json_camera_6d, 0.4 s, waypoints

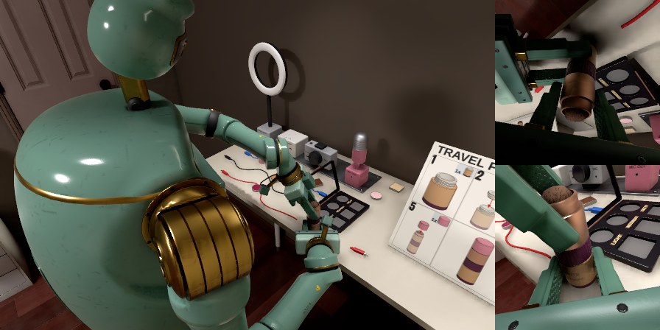R 192 174 930, 9 -31 95, 99 -3 -10, 37. L 188 126 902, 55 74 38, 20 -56 81, 39. Base. Camera 704, -9 -83 -56
{"right": {"position": [0.192, 0.174, 0.930], "rotation": [-0.059, -0.949, -0.310, 0.994, -0.028, -0.102], "gripper": 0.037}, "left": {"position": [0.188, 0.126, 0.902], "rotation": [-0.809, 0.371, 0.457, 0.200, -0.557, 0.806], "gripper": 0.039}, "base": [0.000, 0.000, 0.000]}

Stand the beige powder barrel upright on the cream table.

{"right": {"position": [0.193, 0.175, 0.930], "rotation": [-0.063, -0.949, -0.308, 0.994, -0.032, -0.105], "gripper": 0.000}, "left": {"position": [0.185, 0.119, 0.898], "rotation": [-0.809, 0.370, 0.457, 0.200, -0.557, 0.806], "gripper": 0.060}, "base": [0.000, 0.000, 0.000]}
